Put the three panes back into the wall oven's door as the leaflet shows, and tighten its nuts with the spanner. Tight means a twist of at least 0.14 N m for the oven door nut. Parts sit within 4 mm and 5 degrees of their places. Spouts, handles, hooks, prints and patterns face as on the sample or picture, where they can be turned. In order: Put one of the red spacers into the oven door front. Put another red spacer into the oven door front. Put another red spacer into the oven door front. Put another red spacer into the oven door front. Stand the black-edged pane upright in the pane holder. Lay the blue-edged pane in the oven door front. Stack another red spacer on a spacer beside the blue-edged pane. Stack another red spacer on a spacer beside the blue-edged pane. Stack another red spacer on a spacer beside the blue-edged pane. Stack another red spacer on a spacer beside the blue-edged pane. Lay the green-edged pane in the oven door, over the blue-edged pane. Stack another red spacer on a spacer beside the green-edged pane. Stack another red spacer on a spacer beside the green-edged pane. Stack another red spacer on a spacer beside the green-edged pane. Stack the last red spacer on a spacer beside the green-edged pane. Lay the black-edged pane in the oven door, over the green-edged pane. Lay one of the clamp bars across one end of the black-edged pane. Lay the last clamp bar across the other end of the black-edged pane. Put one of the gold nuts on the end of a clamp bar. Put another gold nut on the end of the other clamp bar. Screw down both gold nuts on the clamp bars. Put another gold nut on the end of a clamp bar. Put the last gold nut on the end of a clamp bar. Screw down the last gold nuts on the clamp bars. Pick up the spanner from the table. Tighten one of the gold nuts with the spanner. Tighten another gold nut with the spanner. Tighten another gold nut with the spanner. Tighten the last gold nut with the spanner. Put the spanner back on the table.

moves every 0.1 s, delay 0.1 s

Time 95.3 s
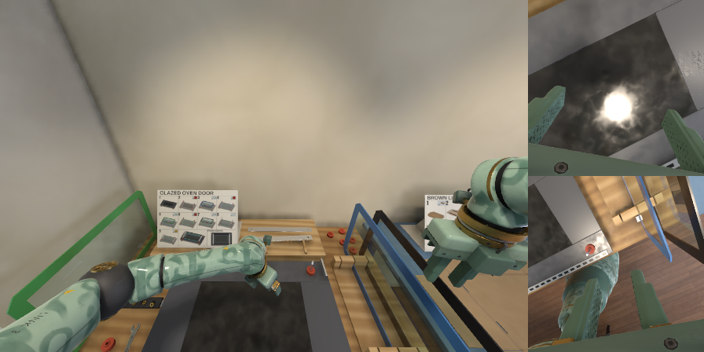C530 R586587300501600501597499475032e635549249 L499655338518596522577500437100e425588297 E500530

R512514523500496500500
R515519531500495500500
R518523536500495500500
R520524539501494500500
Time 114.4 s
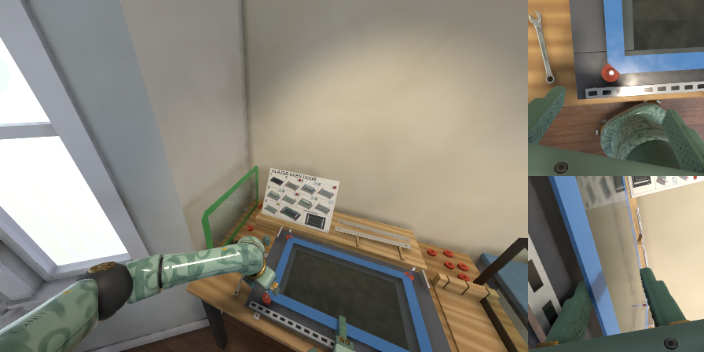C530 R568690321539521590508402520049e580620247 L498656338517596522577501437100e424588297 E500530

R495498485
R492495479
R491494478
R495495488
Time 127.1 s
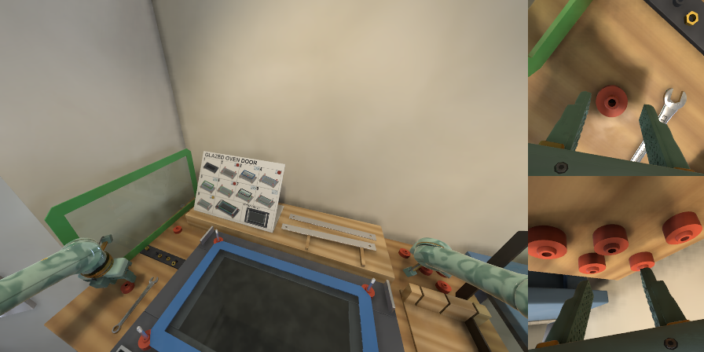C530 R659653352563570535451500587050e615577272 L377656340496597524600501509051e373578259 E500530

R499500501
hold
R499501501 L500501500
R500506501 L499506500
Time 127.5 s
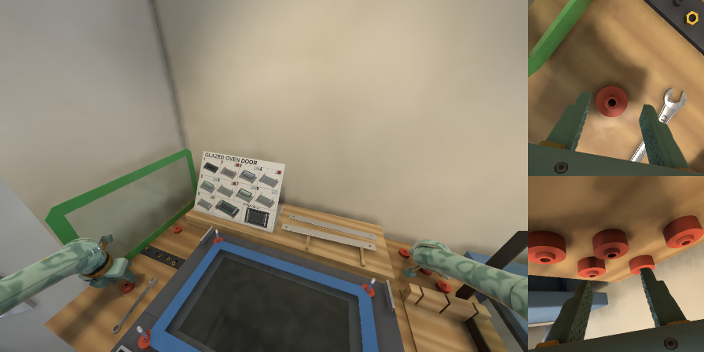C530 R659654353563569536451500587050e614578273 L377656340496597524600501509051e373578259 E500530

R500512501 L498512500
R501516501 L498515500
R501517501 L498516499
R500515501 L499515499
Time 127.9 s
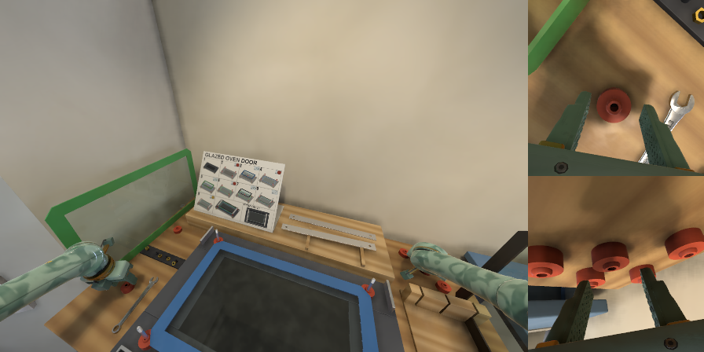C530 R659659353563569536451499587050e610581275 L376661340497597524600501509051e374580260 E500530

R500512500 L500512500
R500507500 L501507500
hold
hold
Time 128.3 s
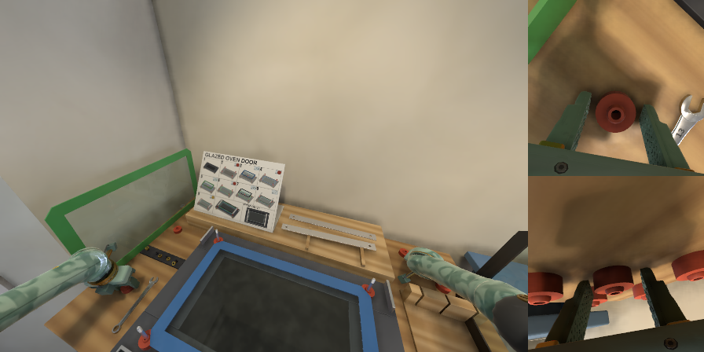C530 R659665354563569536451500587050e604585278 L376666340497597524600501509051e376583261 E500530

R500499499500500500495 L499499499500500500495
hold
L500499500500500500495
hold
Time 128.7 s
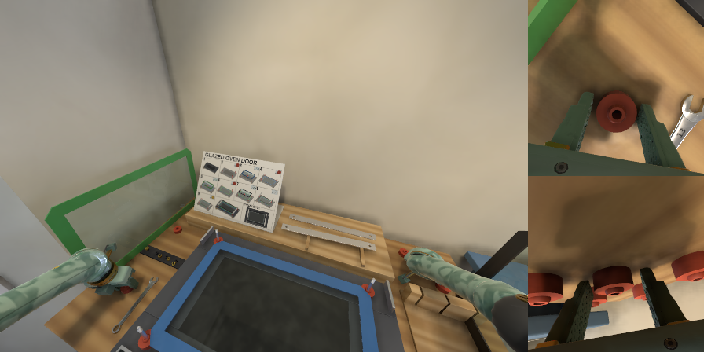C530 R659665354563569536451500587050e604585278 L376666340497597524600501509046e376583261 E500530

L500499500500500500495
R500500500500500500495
L500500499500500500495
R500500499500500500495
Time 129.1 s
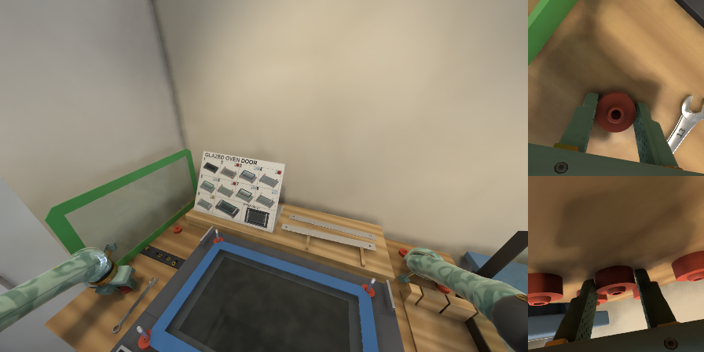C530 R659665354563569536451500587040e604585278 L376666340497597524600501509037e376583261 E500530

L500500500500500500495
R500499500500500500495
hold
hold
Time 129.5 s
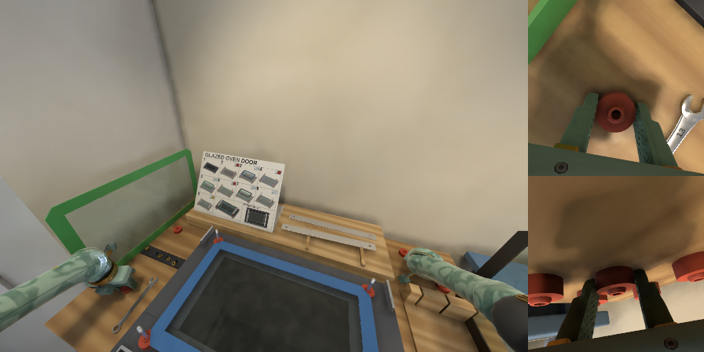C530 R659665354563569536451500587037e604585278 L376666340497597524600501509037e376583261 E500530

hold
R500500499
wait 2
R500492500
R500482500
R500470499e528477489 L500500499
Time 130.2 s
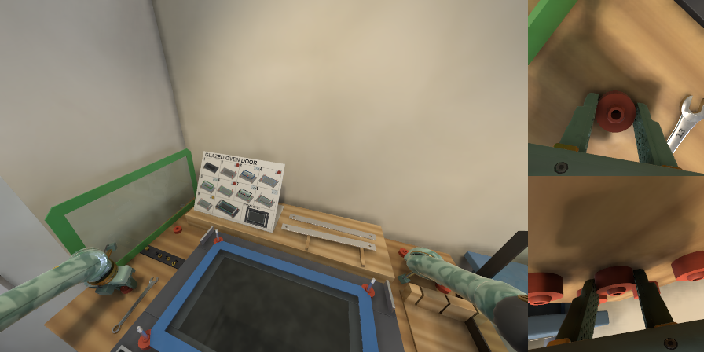C530 R659663354563569536451500587037e605584277 L376666340497597524600501509037e376583261 E500530

R500461500e529472487
R500454499e528472486
R500451499e524473486
R500449500
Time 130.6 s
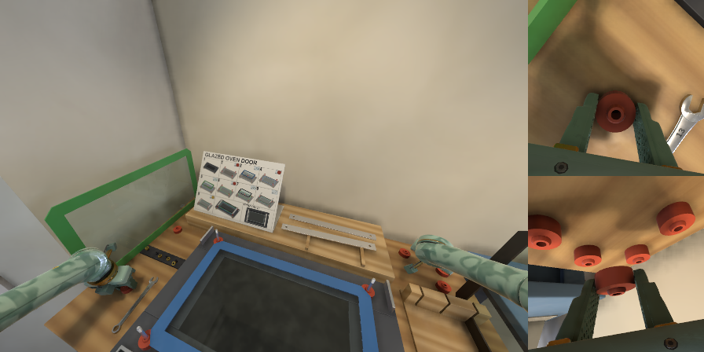C530 R659647353563569536451499587037e618573271 L376666340497597524600501509037e376583261 E500530

R498448499500501500500
R491452492500504500500
R484458484500508500500
R475471475500512500500
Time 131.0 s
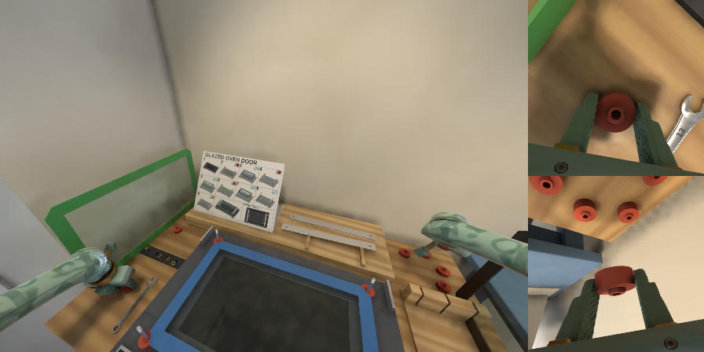C530 R657625352563569534453499588037e625563265 L376666340497597524600501509037e376583261 E500530

R467485468500516500500
R463494465499518500500
R462499464499518500500
R462501464499518500500
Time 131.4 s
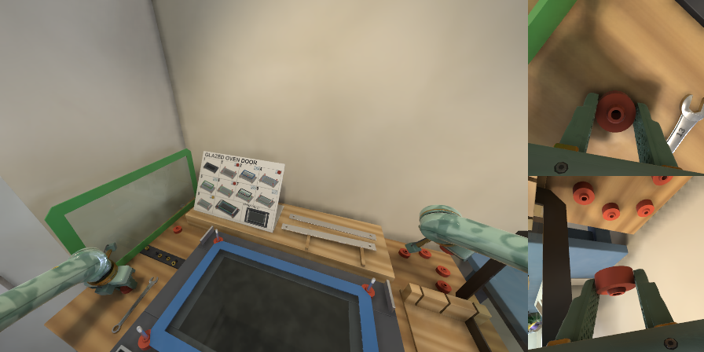C530 R643616339569569520473499596037e628560262 L376666340497597524600501509037e376583261 E500530

R461501462499519500500e494500511
R461500463499519500500
R460500464499518500500
R459501463499518500500e490488520
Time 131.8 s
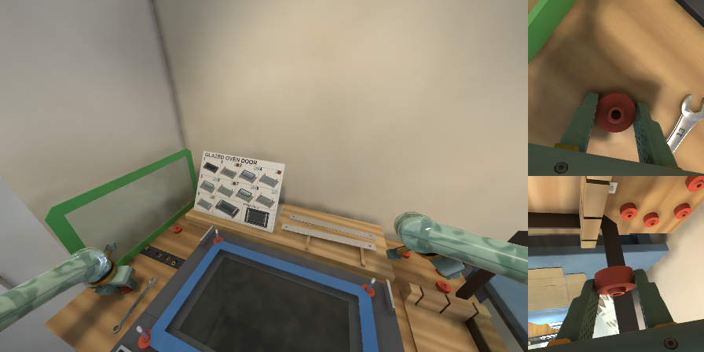C530 R626617323572569501500498600037e626560265 L376666340497597524600501509037e376583261 E500530

R459501463499518501500e488477524
R460500464499519501500e484469528
R460500463499519500500e481471528
R461499462499519499500
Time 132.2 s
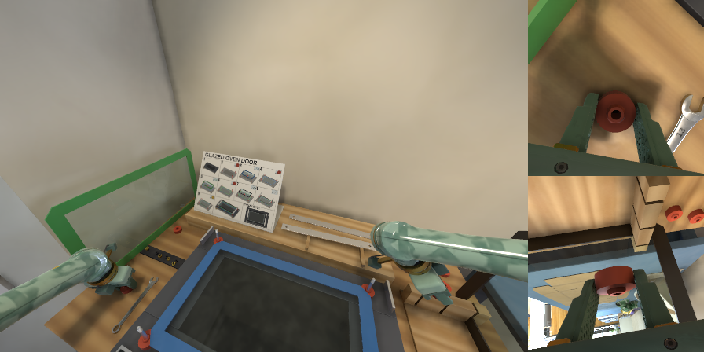C530 R608617307569570483525499597037e621552274 L376666340497597524600501509037e376583261 E500530

R460499462499519500500
R459499462499519501500
R459500463499519500500
R458500463500519500500
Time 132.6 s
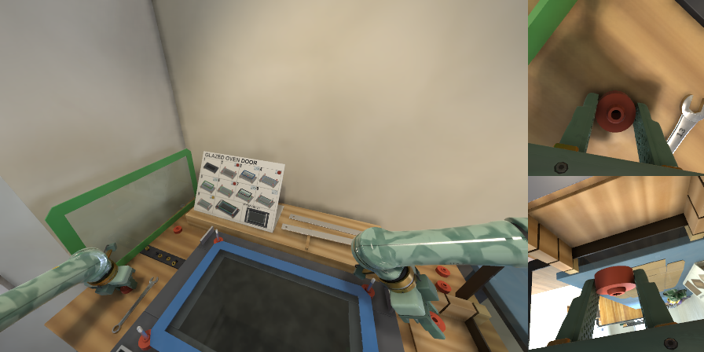C530 R590617291562570465550499586037e614545284 L376666340497597524600501509037e376583261 E500530

R457500463500519500500e485504513
R457499464499519501500e488510510
R458500464499518501500e488511509
R458500464500519500500e487510509
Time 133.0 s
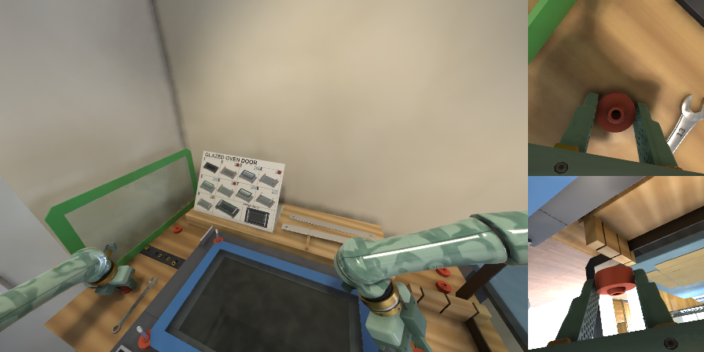C530 R572617275550570449572499570037e607546290 L376666340497597524600501509037e376582261 E500530

R458500465500519500500e487512508
R463503469499517501500
R469507475500515501500
R481510485500512501500
